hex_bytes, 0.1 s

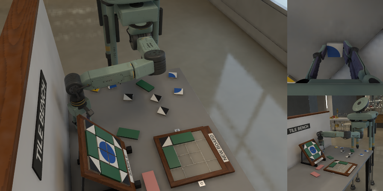R -275 861 717, 0 100 0, -65 0 -76, 47. Base. Camera 885, 0 69 73, 100 0 0

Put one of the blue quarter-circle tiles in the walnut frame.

8097D77B27DB80A839A88800800800
